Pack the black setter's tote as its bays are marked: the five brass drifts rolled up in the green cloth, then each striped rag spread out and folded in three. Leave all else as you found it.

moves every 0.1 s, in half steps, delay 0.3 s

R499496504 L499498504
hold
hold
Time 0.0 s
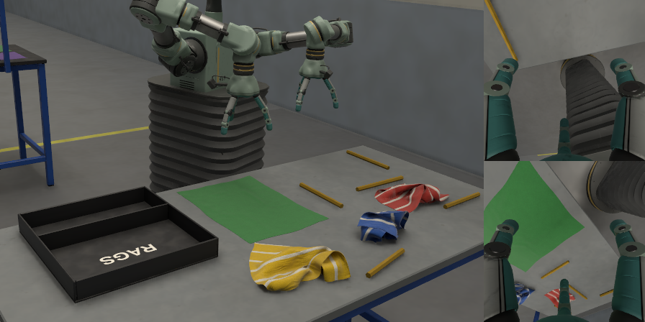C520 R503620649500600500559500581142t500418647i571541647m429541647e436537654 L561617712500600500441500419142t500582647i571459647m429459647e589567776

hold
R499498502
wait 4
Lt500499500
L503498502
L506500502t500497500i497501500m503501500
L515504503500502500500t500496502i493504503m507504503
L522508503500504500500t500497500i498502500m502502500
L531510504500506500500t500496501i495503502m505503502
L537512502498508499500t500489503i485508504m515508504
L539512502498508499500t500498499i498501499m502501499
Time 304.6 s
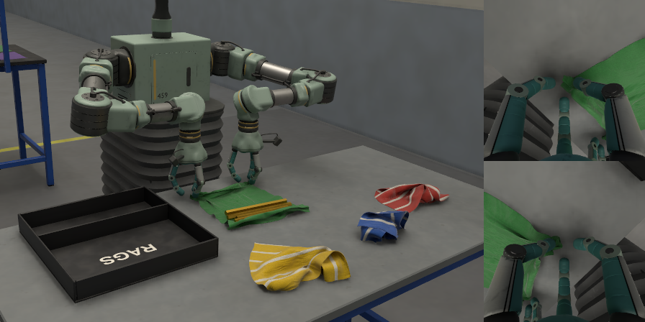C520 R467662622501600499441502581034t500475646i522513647m478512647e411596582 L508662652501600498559498419034t500526647i522487646m478487646e564599693

R500442500t500498500i502501500m498501500 L500442500t500502500i502499500m498499500
R508440488 L510442488i502499500
R519444474t500498500i502501500 L519444474t500502500m498499500
R529452459 L529452459m499499500
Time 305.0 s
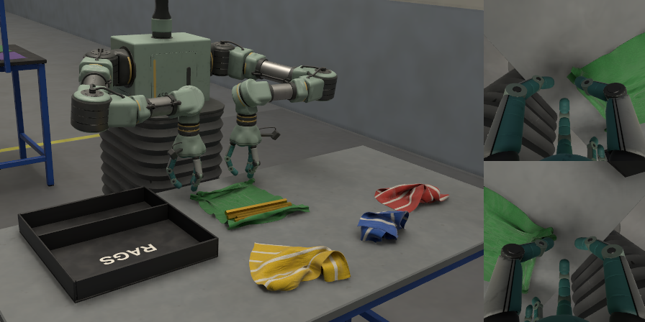C520 R466657624500600500441501581039t500473646i523514647m476514647e411594581 L507657653500600499559499419038t500527647i523487646m476487647e564596693

R537458450m499501500 L535456449i501499500m499499500
R542460443 L542460443
R544460440t500499500i501501500m498501500 L544460440t500501500i502499500m499499500
R544460440 L545460438
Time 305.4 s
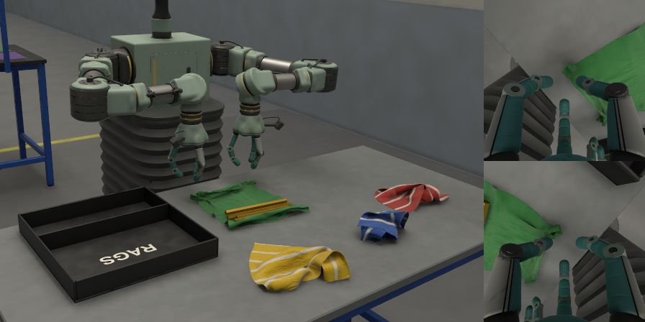C520 R470647619500600500441500581042t500471646i525515647m475514647e411586581 L510647649500600500559500419042t500530647i525486646m475485647e564588693

R544460440 L544460440
R537466450 L537466450
R528472461 L530474462
R517482478 L517482478
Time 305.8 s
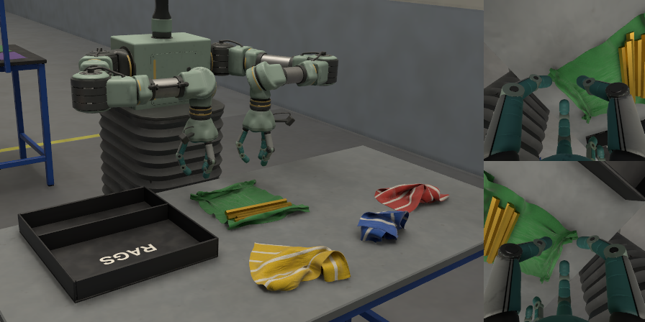C520 R476642611500600500441500581045t500470646i526515647m474515647e412582582 L516642640500600500559500419045t500530647i526485646m474485647e564584692

hold
hold
hold
L499498502
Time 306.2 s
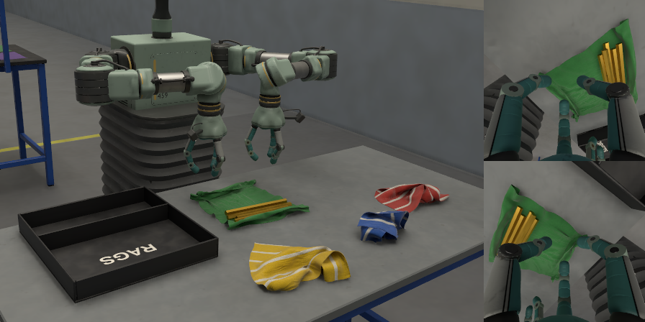C520 R481637603500600500441500581045t500470646i526516647m473515647e414578582 L522637633500600500559500419045t500531647i527484646m474484647e563580690

hold
B503500500
B512499500
B524497499
B533496499
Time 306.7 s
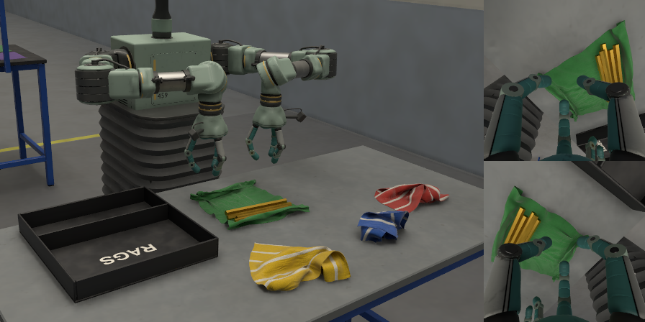C520 R482637603500600500441500581045t500470646i526516647m473515647e415578582 L522637632500600500559500419045t500531647i527484646m474484647e563580689

B534496499
B529497500
B518498500
hold
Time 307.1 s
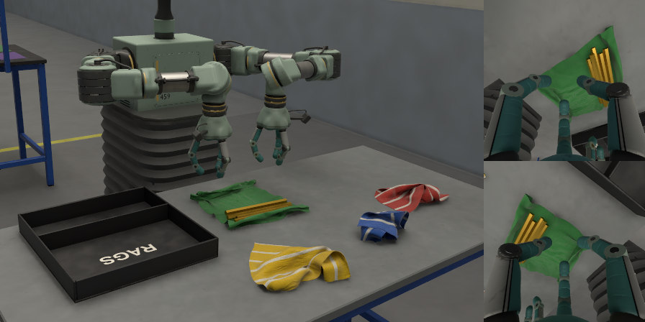C520 R486637596500600499441501581045t500470646i526516647m473515647e419578575 L526637625500600500559500419045t500531647i527484646m474484647e567580682

hold
hold
hold
hold
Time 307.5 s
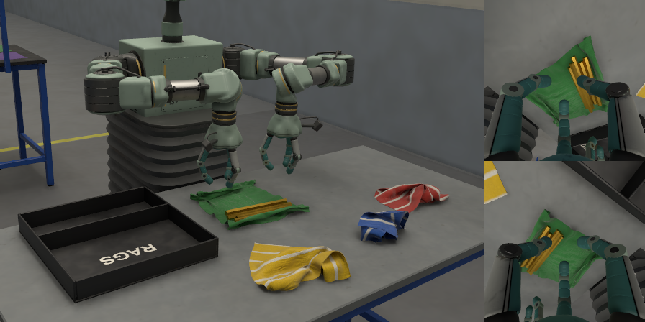C520 R491638586500600500441500581045t500470646i526516647m473515647e423578567 L531638616500600500559500419046t500531647i527484646m474484647e571579674

hold
hold
hold
hold
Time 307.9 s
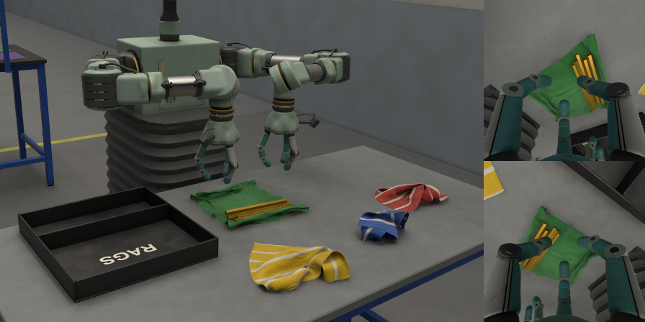C520 R490637588500600500441500581045t500470646i526516647m473515647e423578568 L530637618500600500559500419046t500531647i527484646m474484647e571580675

hold
hold
hold
R502500497500504500500t500499501i501500500 L505500496500496500500t500501500m499500500
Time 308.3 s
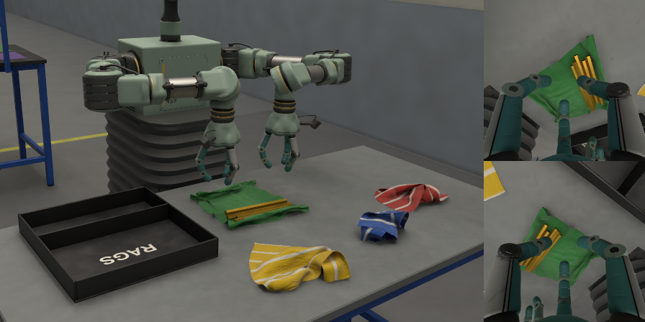C520 R490637588500600500441500581045t500470646i526516647m473515647e423578568 L530637617500600500559500419046t500531647i527484646m474484647e571580675

R505502492500508500500t500497501i502501500m498501500 L510502492500492500500t500503500i502499500m498499500
R511508479500516500500t500497500 L522508481500484500500
R519514467500522500500t500497500i503501500m497502500 L533514471500478500500t500503500i503498500m497498500
R526520457500528500500 L545520460500470500500
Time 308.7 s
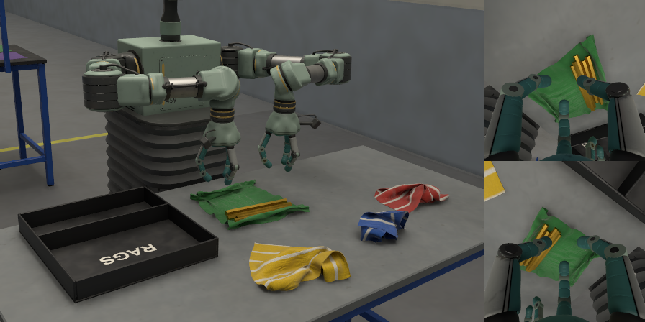C520 R490637587500600500442500581046t500469647i527516647m473515647e423578568 L531637617500600500560500420046t500531647i527484646m473484647e571580675

R530522450500532500500t500497500i503502500m497502500 L553522456500466500500t500503500i503498500m497498500
R531524449500534500500 L554524454500464500500i502499500m498499500
R531522449500536500500t500497500i503502500m497501500 L554522454498464499500t500503500i503499500m497499500
R530522450500534500500m498501500 L553522456498466499500i502499500m498499500
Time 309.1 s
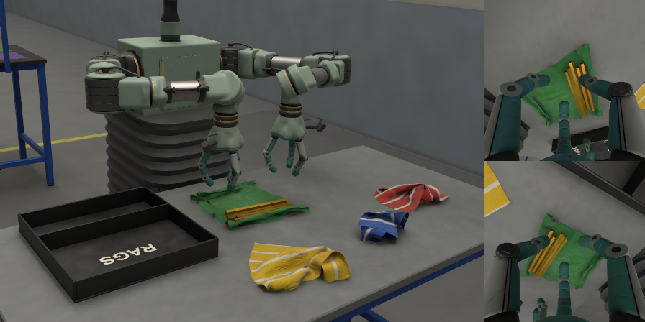C520 R494640582500600500452500588052t500466647i530517647m470517647e425580568 L537640612500600500570500428053t500534647i530483647m470483647e570582673

R528520454500532500500t500498500 L548520460498468499500t500502500m498499500
R521516464498526499500 L538516467500476500500
R514510475498518499500 L527510477500482500500
R506504487
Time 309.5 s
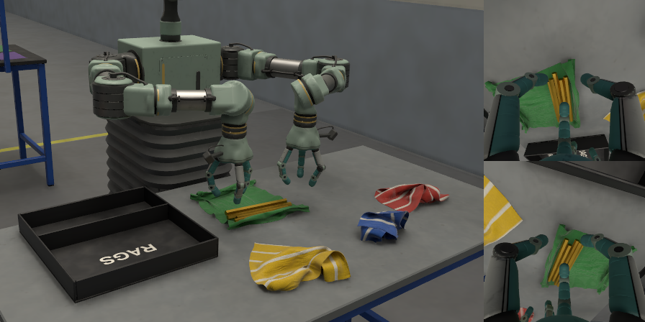C520 R498643574500600501468499595058t500463647i532519647m468518647e428583569 L544643605500600500581500441058t500537647i532481647m468482647e569584671

hold
hold
hold
R501500503500506500500 L497498501498496499500
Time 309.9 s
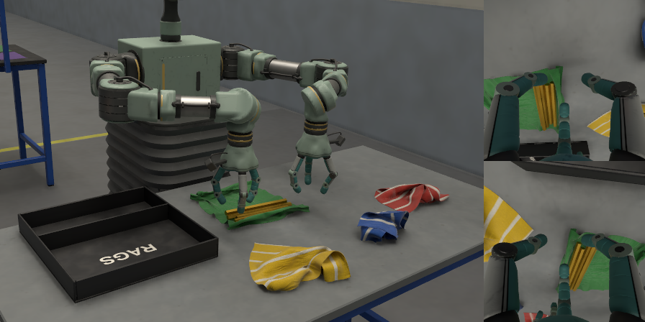C520 R501646569500600500480500598060t500462647i533519647m467519647e431585569 L550646600499600500587501452060t500538647i533481647m467481647e567586669

R501500503500512500500 L497500501498490499500t500499500
R502502504500522500500 L496500499500482500500
R501502506500530500500t500501500m501500500 L494502498500474500500i499500500m501500500
R501504506500538500500 L492504497500466500500
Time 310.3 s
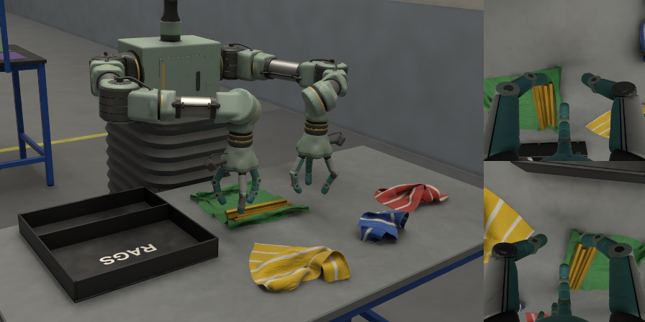C520 R502646569500600500483500599060t500462647i533519647m467519647e431585569 L550646600500600500589500454060t500538647i533481647m467481647e567586669

R504504505500542500500 L492506497500462500500
R504504505500544500500 L492506497500462500500
R504506505500546500500t500502499i498499499m502499499 L492504497500460500500t500498500i499501500m501501500
R504506505500546500500t500501500i499499500m501499500 L492504497500460500500t500499500
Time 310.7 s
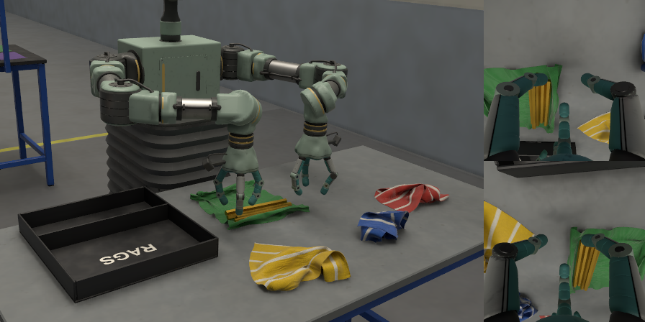C520 R502647569500600500499500600059t500462647i533519647m468519647e431586569 L549647599500600500594500467059t500538647i532481647m467481647e567587668

R503506507500546500500t500501500i499499500 L492504497500460500500t500498500
R503504507500546500500t500504499i495497499m505497499 L492506497500462500500t500499500m501501500
R503504507500546500500t500501500i499500500m501500500 L492506497500462500500
R504506505500546500500 L492506497500460500500
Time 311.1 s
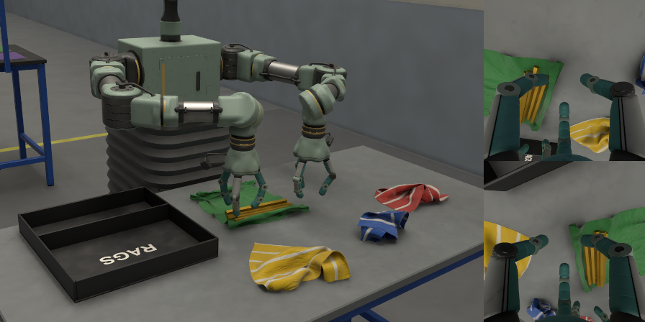C520 R503648570500600500524500597057t500464646i532518647m469518646e432588570 L548648598500600500599500488057t500536647i532482647m468482647e566589667

R504506505500546500500i501500500 L492504497500460500500i499501500m501500500
R504506505500544500500m499500500 L492506497500460500500
R504504505500544500500i499499500m501499500 L492506497501460498500t500498500m501501500
R503506507500544500500t500501500m500499500 L492506497501462498500t500499500i499500500
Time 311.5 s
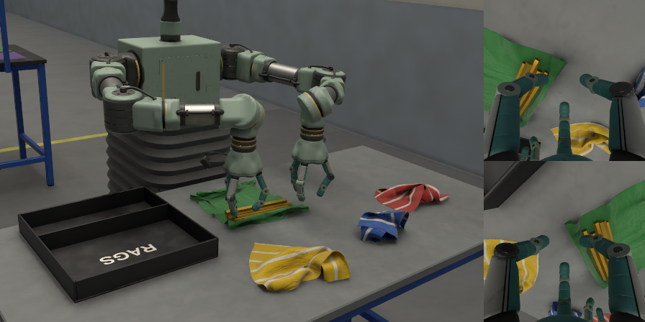C520 R504650570500600500548500588054t500465646i530518647m470518646e433590570 L547649597500600500599500511056t500535647i531482647m469482647e566591666

R504506505500546500500 L491504496498462499500i499500500
R504506505500546500500 L491504496498462499500
R503504507500546500500i499500500m501500500 L492504497500460500500t500499500m501500500
R503506507500546500500t500501500 L492506497500460500500i499501500
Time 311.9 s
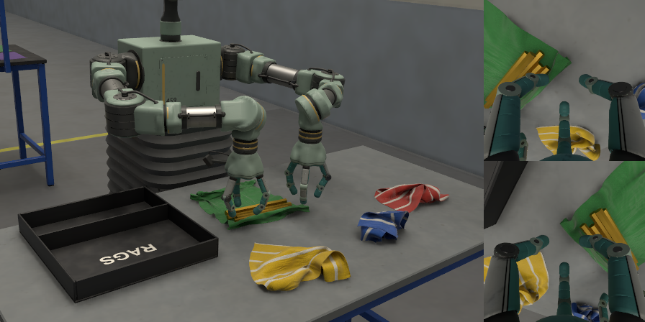C520 R505651571500600500569500573053t500465647i530517647m470517646e434593570 L546651597500600500595500532053t500534647i530483647m470483647e565593665

R503506507498544499500 L492506497500460500500t500498500
R504506505498544499500t500504499i495497499m505497499 L492506497500460500500t500499500i499501500m501501500
R502504504500544500500t500500501i500499500m501500500 L492506497500460500500
R501506506500546500500t500500501 L494506498500462500500
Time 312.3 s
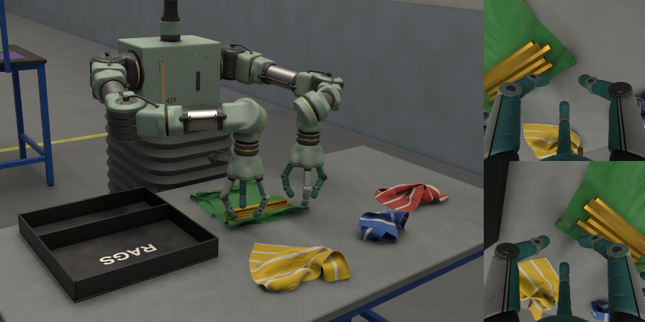C520 R505652571500600501585500552051t500466646i529517647m471517646e435595571 L545652596500600500585500553052t500533647i530483647m470483647e564595664

R502506504500546500500t500499500i501500500m500500501 L494506498500462500500t500499500i499500500m501500500
R502506504500546500500t500501499m499500500 L494506498500462500500m501500500
R502506504500544500500 L494506498500462500500
R501514506500534500500t500501500 L496514499498470499500
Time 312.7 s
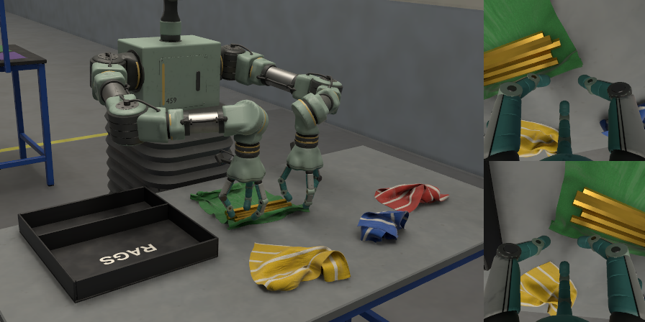C520 R506654572500600500597500526049t500467647i528516646m472516646e436598572 L544654595500600500569500572050t500533647i529483647m471484647e563598663

R501522506500524500500 L496520499498478499500
R501524503500514500500 L496524499500486500500
R501524503500510500500 L497524501500490500500e491526496
R499522502500508500500 L497522501500492500500e491526496
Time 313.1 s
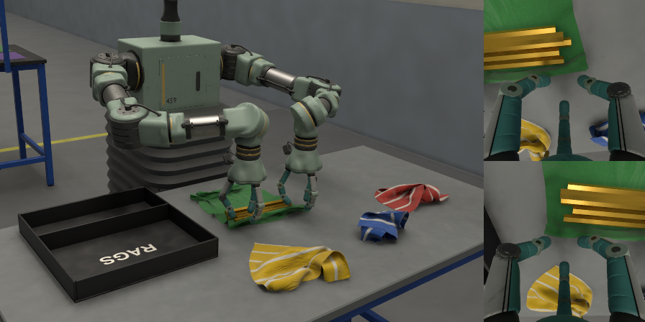C520 R507656572500600500600500505048t500468646i528516646m472516646e436601572 L544656595500600500555500583048t500532647i528483646m472484647e562601663

R498520503500506500500 L496520502500494500500
R499514502 L499514502
R499510502500502500500 L499510502500496500500
hold
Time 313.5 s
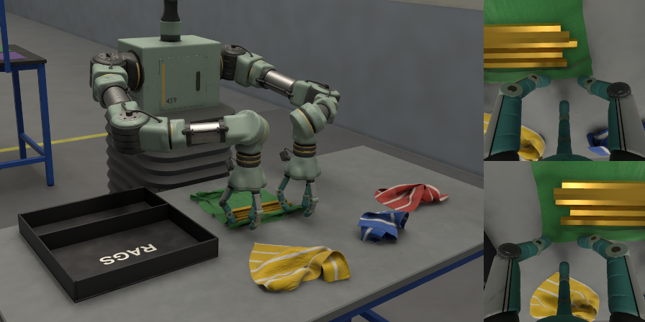C520 R507660572500600500600500500048t500468646i528516646m472516646e436604573 L543660594500600500551500586048t500532647i528483646m472484647e561604663

hold
hold
hold
R498500503 L499500502
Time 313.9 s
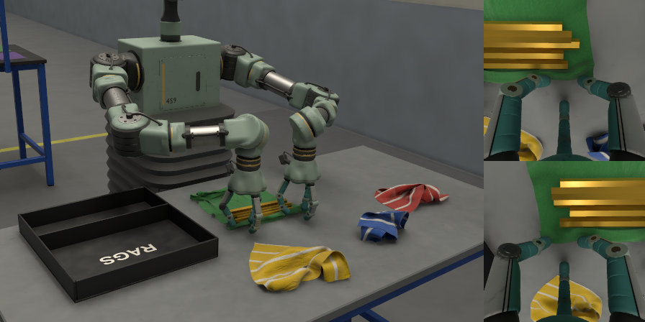C520 R507662572500600501600500499048t500468646i528516646m472516646e436605573 L543662594500600500549500587048t500532647i528483646m472484647e561605663

R498504503 L499504502
R499504502 L499508502
R499502502i500501500
R500500500 L499504502
R502500497t500499501i500501501 L501500498i500501500
R502498494 L503500495
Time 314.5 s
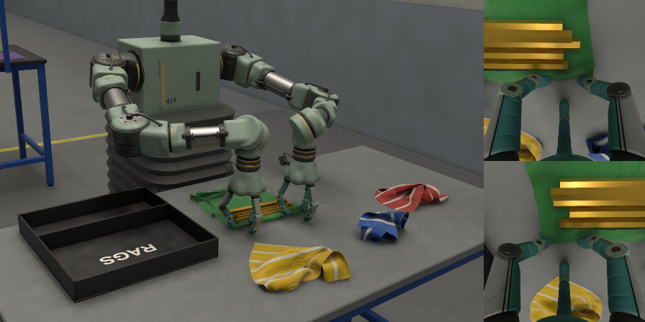C520 R507662572500600500600500499047t500469646i528515646m472516646e436606573 L543663594500600500549500587048t500532647i528483646m472484647e560606663

R503498492t500499500 L504500493
R504498491t500499500 L505500492
R505500492 L505500492t500501500i499500501
R505500492 L507498493
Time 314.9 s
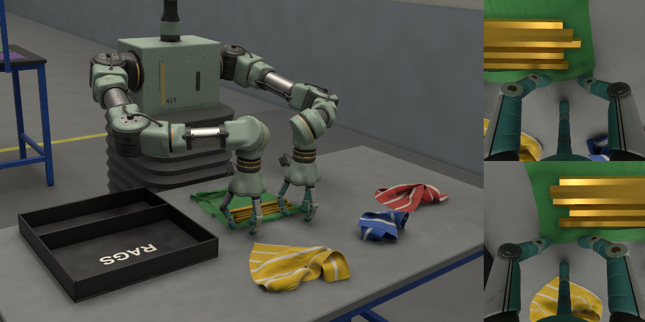C520 R507663572500600501600500499048t500468647i528517647m472516646e437606573 L544663594500600500549500587048t500532647i528484646m472484647e560606662

R505500492 L507500493i499499501
R505500492 L507500493
R504502493 L505500492
R504500493 L505500492
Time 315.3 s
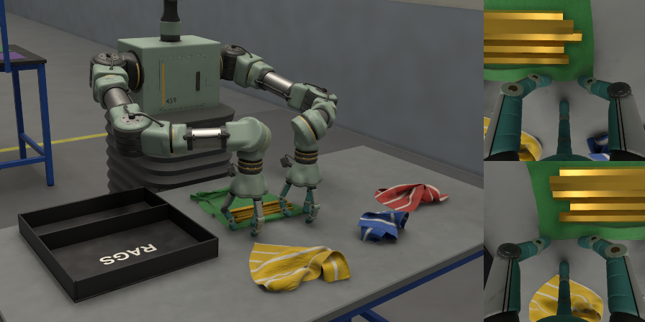C520 R508663570500600501600500499049t500468647i528517647m472516646e438606574 L544663592500600500549500587048t500532647i528485647m472484647e559606661

R505500492 L505500492i500498500
R505500492t500501500 L505500492
R504500491i500500499 L505500492
R504500491 L505500492
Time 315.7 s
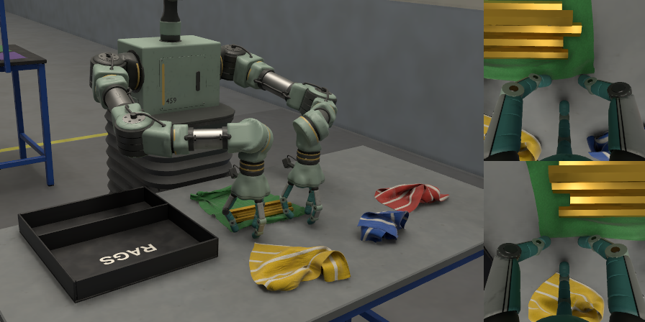C520 R509663569500600501600500499049t500468647i528516647m472516646e439605574 L546663590500600500549500587048t500533647i527485647m472484647e558605660

R504500491 L505500492
R503500492498502499500 L504500493
hold
hold
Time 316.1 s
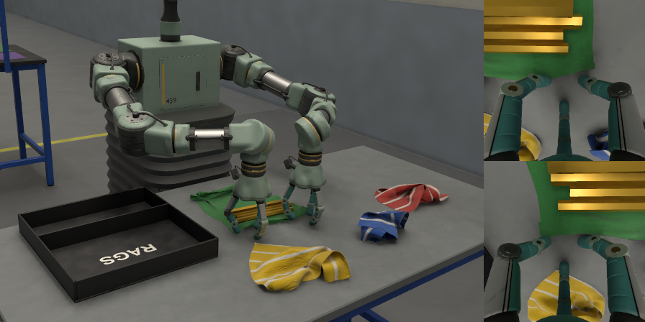C520 R510663567500600501600500499048t500468647i528516646m472516646e440605575 L547663589500600500549500587049t500533647i528484647m472484647e557605658

Lt500499500
Rt500499500
Li500501500
R499500502
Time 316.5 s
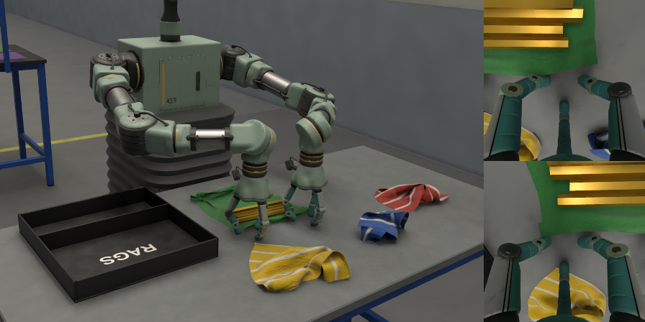C520 R511663566500600500600500498048t500468646i528516646m472516646e441605575 L547663588500600500549500587048t500532647i528484647m473484646e556605658

R499496502 L499494502
R499490502 L501488503
R496482502 L499480504
R496474507500498500500t500502500i499499500m502499500 L497474508t500499500i499500500m501501500
R491476511500492500500t500504499i496497499m505497499 L495476518498492499500t500495499i495503499m505503499
R486482517500486500500t500503500i498499500m502499500 L496482528498484499500t500497500i497501500m503502500
R484488521500482500500t500504499i495497499m505497499 L497490538500478500500t500495499i495503499m505503499
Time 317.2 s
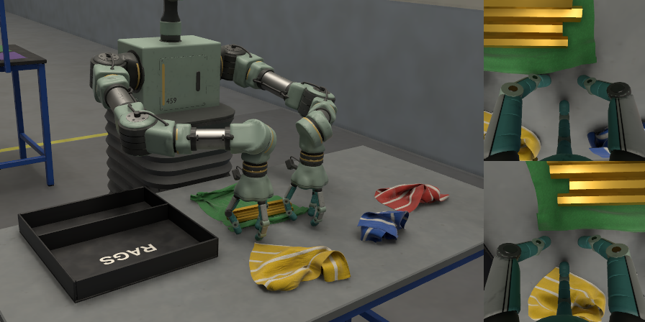C520 R511663566500600500600500498049t500468647i528516646m472516646e440604574 L547662588500600500549500587048t500532647i528484647m472484647e557604658

R482494524500482500500t500509497i489494496m510494496 L497496541500476500500t500499500i499500500m500500501
R484498521500484500500t500501500i499499500m501499500 L497500538500478500500
R486504517500486500500t500505499i495497499m506497499 L496506531500482500500
R490510512t500496502i505503503m495503503 L497510522
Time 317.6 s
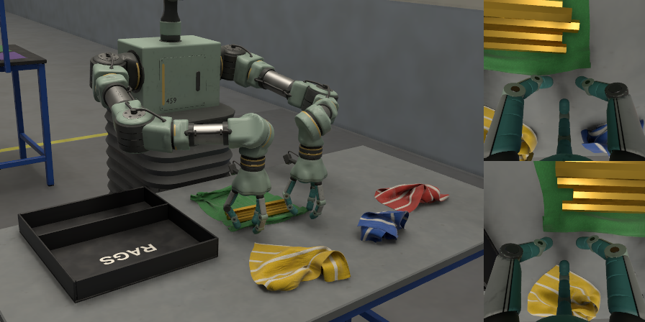C520 R509660568500600500600500504041t500471646i525514646m475514646e439603573 L547659591501600499543500590040t500528646i524486646m476486646e560603661

R495512508 L497514512502494501500t500501500
R498512503 L497512505
R499510502 L498510503
hold
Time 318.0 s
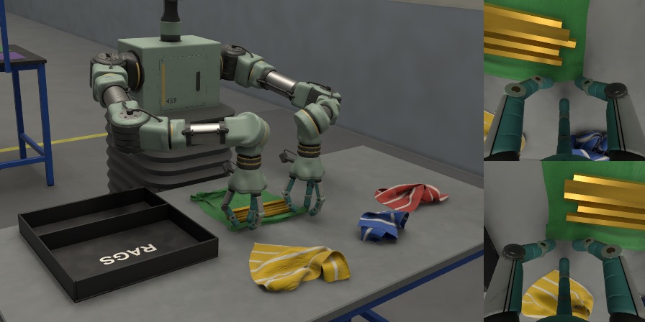C520 R507660571500600500599500512030t500476645i520511645m480511645e436603573 L547660596501600499533500594039t500527646i524486646m476486647e563605665

hold
L499498502
hold
hold
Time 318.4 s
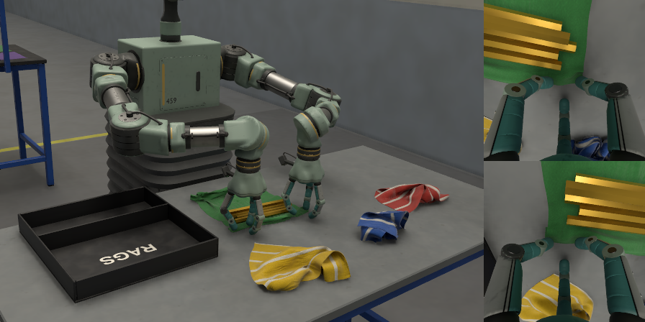C520 R507663571500600500599500513039t500473646i524514647m476514647e436605573 L547662597500600500532500595040t500528646i524486646m475486647e563607666

hold
R499500502 L499500502
R499504502 L499504502
R499506502 L498508503
R499508502 L498510503
R499510502 Li501500501
R499508502t500504500i497498500m504498500 Lt500497501i498502501m505503500
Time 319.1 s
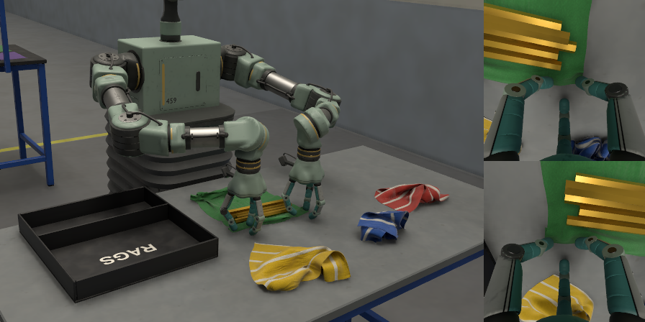C520 R507663571500600500599500513039t500472646i524514647m476514647e436605573 L547663597500600500532500595040t500528646i524486646m475486647e562607666

R498508503i496498500m505497500 L497508501i497502501
R499506504 L494508501t500496500i497503500m505503499
R498506506t500504501i497498501m505497500 L494508501t500496500i496503500m506503499
R500506507i497498501m505497500 L494506501t500496500i496503500m505503499
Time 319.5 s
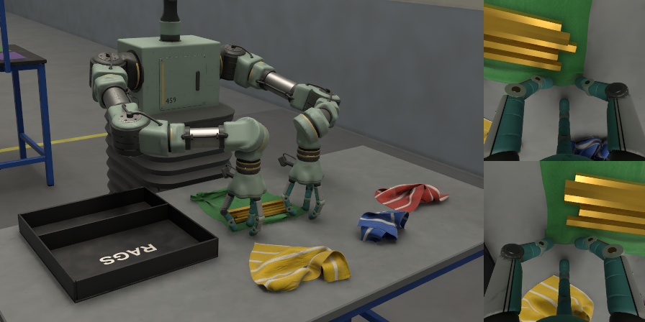C520 R507663571500600500599500513036t500474646i522513646m477513647e437605573 L546663597500600500532500595036t500526646i522486646m477487647e562607665

R500506507t500504501i497498501m505498500 L493506503
R500508507t500504500i496497500m505497500 L493506503t500497500i497502500m504502500
R500506507t500505500i496497500m505497500 L493506503t500497501i497502501m503502501
R498506506t500504500i496497500m505497500 L493506503t500497501i497502501m503502501
